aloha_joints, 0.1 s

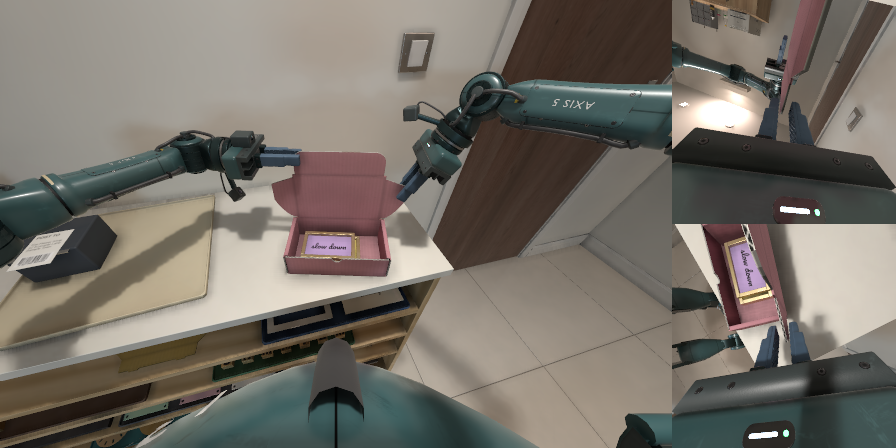R joints 109 42 -110 86 -55 66 -51, 526 -143 142, 3 45 -89, 100 -6 0, 16. L joints 83 44 -89 76 -1 61 86, 540 82 215, -5 -100 -1, 100 -5 -3, 16. Torso joints 350. Base. Head 0 43. Camera 112 0 433, 73 0 -68, 0 -100 0
[1.444, 0.767, -1.555, 1.318, -0.026, 1.066, 1.494, 0.14, 1.907, 0.728, -1.912, 1.504, -0.952, 1.158, -0.883, 0.15, 0.350, 0.000, 0.000, 0.000, 0.000, 0.751]

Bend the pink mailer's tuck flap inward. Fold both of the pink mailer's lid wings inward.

[1.444, 0.754, -1.555, 1.324, -0.026, 1.046, 1.500, 0.00, 1.892, 0.719, -1.914, 1.506, -0.960, 1.141, -0.881, 0.00, 0.350, 0.000, 0.000, 0.000, 0.002, 0.751]
